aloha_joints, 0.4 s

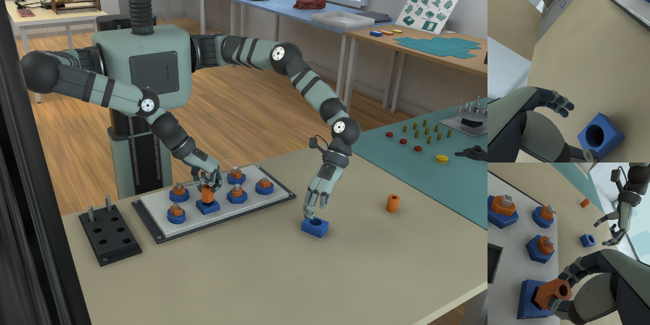R joints 110 26 62 113 34 10 -60, 459 4 86, 0 1 -100, 58 81 0, 22, tips 13 21 104, 20 56 105, 5 56 105, -9 35 49. L joints 101 21 28 45 -8 -51 -76, 657 207 71, 0 0 -100, -41 91 0, 58, tips 13 -4 104, 20 -75 105, 6 -74 105, -8 -34 55. Torso joints 715. Base. Camera 1344 -406 698, -75 44 -49, 50 87 1
[1.768, 0.372, 0.496, 0.783, -0.133, -0.896, -1.332, 0.72, 0.013, -0.004, 0.104, 0.020, -0.075, 0.105, 0.006, -0.074, 0.105, -0.008, -0.034, 0.055, 1.914, 0.454, 1.088, 1.973, 0.590, 0.175, -1.042, 0.28, 0.013, 0.021, 0.104, 0.020, 0.056, 0.105, 0.005, 0.056, 0.105, -0.009, 0.035, 0.049, 0.715, 0.000, 0.000, 0.000]

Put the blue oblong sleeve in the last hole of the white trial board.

[1.690, 0.360, 0.508, 0.719, -0.155, -0.895, -1.344, 0.70, 0.013, -0.005, 0.104, 0.020, -0.074, 0.105, 0.006, -0.074, 0.105, -0.008, -0.034, 0.055, 1.897, 0.460, 1.079, 1.980, 0.568, 0.199, -1.058, 0.09, 0.014, 0.030, 0.103, 0.019, 0.050, 0.104, 0.005, 0.053, 0.104, -0.009, 0.036, 0.048, 0.715, 0.000, 0.000, 0.000]
